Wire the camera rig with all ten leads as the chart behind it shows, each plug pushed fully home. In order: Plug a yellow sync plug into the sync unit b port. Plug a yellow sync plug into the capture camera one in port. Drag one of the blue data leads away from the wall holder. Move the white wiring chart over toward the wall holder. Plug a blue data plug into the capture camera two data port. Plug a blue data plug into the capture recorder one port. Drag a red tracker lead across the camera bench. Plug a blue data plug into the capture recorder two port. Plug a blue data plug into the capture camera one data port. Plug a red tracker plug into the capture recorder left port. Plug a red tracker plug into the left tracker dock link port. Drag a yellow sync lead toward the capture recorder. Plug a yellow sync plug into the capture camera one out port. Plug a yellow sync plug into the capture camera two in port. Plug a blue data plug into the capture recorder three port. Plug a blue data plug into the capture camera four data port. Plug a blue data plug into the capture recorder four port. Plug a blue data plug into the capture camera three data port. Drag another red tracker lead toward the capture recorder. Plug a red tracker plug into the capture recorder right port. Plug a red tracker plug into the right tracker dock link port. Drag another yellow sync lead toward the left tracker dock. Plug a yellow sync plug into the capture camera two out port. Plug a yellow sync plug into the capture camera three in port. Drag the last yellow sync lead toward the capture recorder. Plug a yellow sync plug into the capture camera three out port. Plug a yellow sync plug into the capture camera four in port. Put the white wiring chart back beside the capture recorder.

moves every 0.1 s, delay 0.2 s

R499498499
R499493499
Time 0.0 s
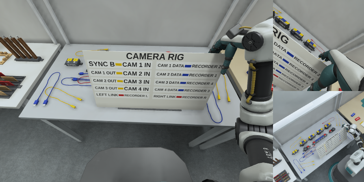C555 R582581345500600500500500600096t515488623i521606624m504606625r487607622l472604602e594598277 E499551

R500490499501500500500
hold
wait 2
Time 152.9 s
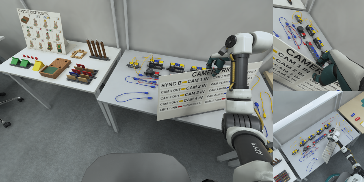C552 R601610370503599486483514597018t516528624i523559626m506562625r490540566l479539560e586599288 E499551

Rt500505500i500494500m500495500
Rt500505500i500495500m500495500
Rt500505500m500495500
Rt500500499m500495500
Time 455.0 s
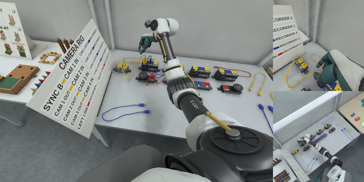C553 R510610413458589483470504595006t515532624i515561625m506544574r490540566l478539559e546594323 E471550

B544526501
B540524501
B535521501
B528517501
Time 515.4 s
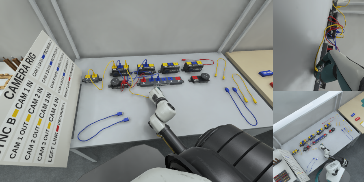C553 R540652359552559562423500564001t515535624i516557626m507545566r490541559l479540554e568627244 E471550

Rt502514495i502486495m500500499r500501499l500501499
Rt502514495m500500498r500501498l500501498
Rt503515495i503485494m500500498
R499498500m500500498r499501498l500501498
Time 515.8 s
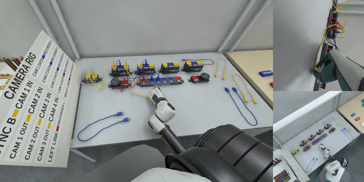C553 R540652359552559562423500564000t514536624i516557626m507545565r490542558l478541553e568627244 E471550

R499496500
R499493500
R499490500t502510497i501490496
R499485500t501506498i500494498
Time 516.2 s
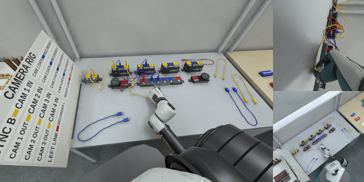C553 R540651359552559562423500564000t515536624i517557626m507545563r489543556l478542551e568626244 E471550

R499482500m500500501r500500501l501499501
R499486500i500493498
Rr500499501
hold
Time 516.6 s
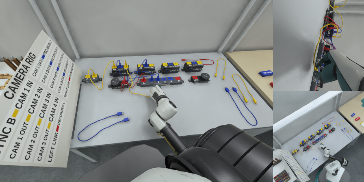C553 R540646359552559562423500564000t516536624i516558626m507545564r490543557l478541552e570626245 E471550

hold
hold
hold
R499499501
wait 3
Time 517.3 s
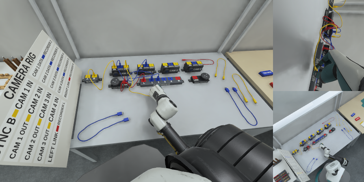C553 R540646360552559562423500564000t516536624i516558626m507545564r490542557l478541552e570626246 E471550

R497487504498501503500
R494475510494502508500
R489462520490504515500t501507498i502491497m500500501
R486457526485505520500t500506499i501492498
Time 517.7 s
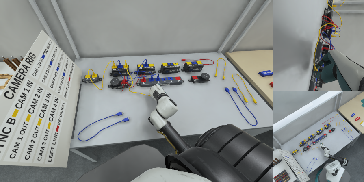C553 R539642361550563560424498565000t516536624i516558626m507545564r490542557l478541552e571626250 E471550

R483452532482506524500t501508498i502491497
R482449534480507527500t501508498i501492497
R482449535479508528500t501509497i501491497m500500499
R483449535479508528500t501511497i501489497r500501499
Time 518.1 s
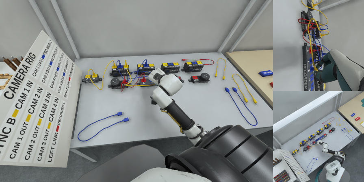C553 R533626372531586541431491572000t515536624i516557626m507545565r490542557l478541552e579618278 E471550

R483450534480508528500t501512496i502488496m500500498l500501499
R483452535480508529500t501513496i502486495
R482459538480508529500t502515495i503485494
R482468542480507529500r500500499
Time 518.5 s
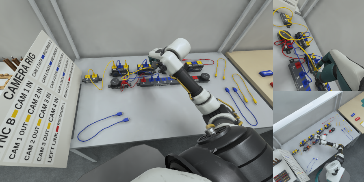C553 R526608384499599514443488582000t515536624i516556626m507545563r490543557l478542551e581602301 E471550

R480482547480507529500t502513496i502488495
R480497548481507528500t502514495i502487495
R481516543482507526500t502515495i502486495
R485530537483507525500
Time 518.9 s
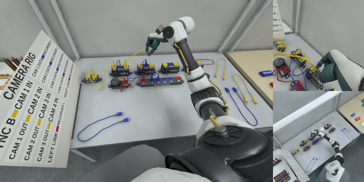C553 R518600401462592489456492589000t515536624i516556626m507545563r490543556l478542551e567596316 E471550

R491542527487506520500
R496549520491505514500
R499547512496503507500
R500539506
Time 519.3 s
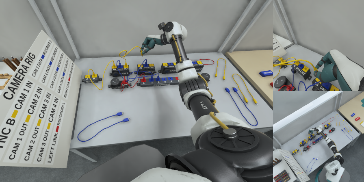C553 R513614412437574477464499593000t515536624i517556626m507545563r490543556l478542551e557593322 E471550

R500523502
R500510499
Rt503511496i501489495
R500499498t503507498i501493497
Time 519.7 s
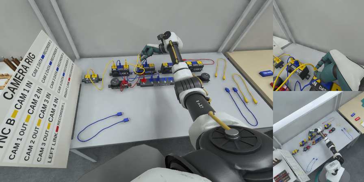C553 R513625415435572476465499594000t515536624i517556626m507545563r490543556l478542551e554593323 E471550

Ri501494498m500500501r500500501
Rt502507498i501494498l501499501
Rm500500502
Rr500500501
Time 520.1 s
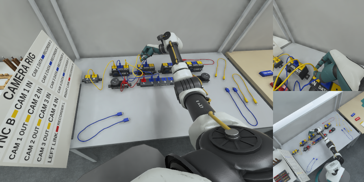C553 R513625415435572477465499594000t516536624i516557626m507545564r490543557l478542551e554593323 E471550

hold
hold
hold
hold
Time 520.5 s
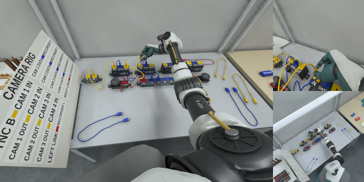C553 R513625415435572477465499594000t516536624i516557625m507545565r490543558l479541552e554593323 E471550

hold
hold
hold
hold
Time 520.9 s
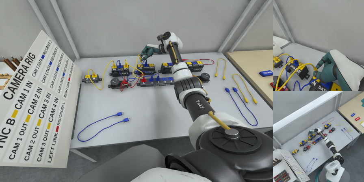C553 R513625415435572477465499594000t516536624i516557625m507545565r490543558l479541552e554593323 E471550

hold
hold
hold
hold
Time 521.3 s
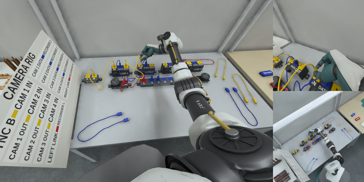C553 R513625415435572477465499594000t516536624i516557625m507545565r490543558l479541552e554593323 E471550

R500500498498503504500
R501503498496505509500
R502506498495507512500
R502505499496506512500
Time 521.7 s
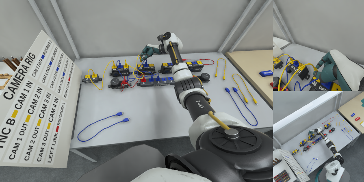C553 R513626415431569477468499595000t516536624i516557625m507545565r490543558l479541552e555594322 E471550

R501503498497504508500t500507498i501493498l500500501
hold
hold
hold
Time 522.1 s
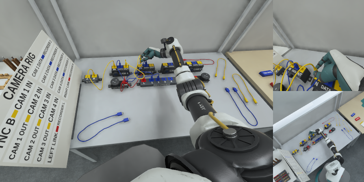C553 R514627415422559478473500596000t515536624i516557626m507545565r490543558l478541553e556595321 E471550

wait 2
R500497497
hold
R500497497
hold
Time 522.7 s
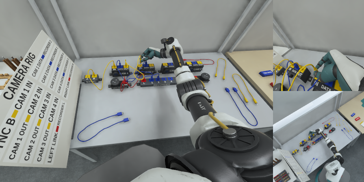C553 R514627415422559478473500596000t515536624i516557626m507545565r490543558l478541553e557595321 E471550

hold
R499500497499500500500
R499502497
R499504497499500500500
R500504497
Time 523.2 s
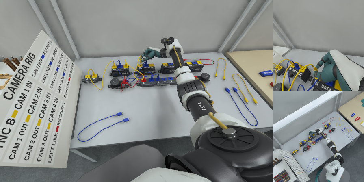C553 R514628414422559478473501596000t515536624i516557626m507545565r490543558l478541553e557595321 E471550

R500504498
R500504498
R499503498
R499503498
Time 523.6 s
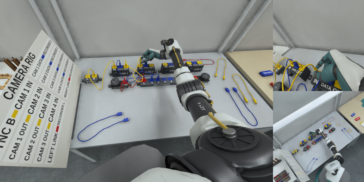C553 R514630414422559478473501596000t515536624i516557626m507545565r490543558l478541553e556595321 E471550

R500502498
R500503498t500508497i501491497
Rt499510497i501490497m500500499r500500499l500500499
R500502498t499510497i501490496
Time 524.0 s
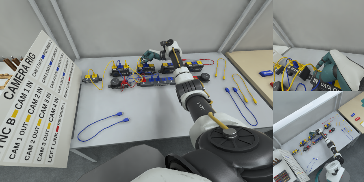C553 R514631414422559478473501596000t517536624i516556625m507545565r490543558l478541553e556595321 E471550

R500500499t499507498i501494498m500500499l500501499
Rt498500501i500500501m499499510r500498509l501498508
Rt498501501l501498508
Rt498502501i500498501
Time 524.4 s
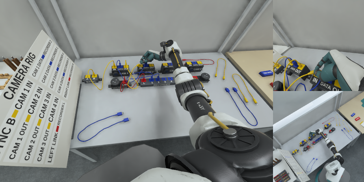C553 R514632414422559478473501596000t517540624i517552625m507544566r490541559l478541554e555595322 E471550

Rt498505500i500497500
R499498498t498506500i501496499
R500497498t498507499i501495498
Ri500497499
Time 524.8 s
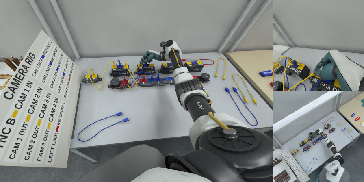C553 R514632414423559478473501596000t517540625i516552626m506544574r490541566l479539560e555595322 E471550

Rt499512496i501491497m500500499r500500499l500500499
Rt500518494i503486495m500500497r500500497l500500497
Rt500520493i503483493l501500497
Rt500520493m500500497r500500497
Rm500500497r500500497l501501498
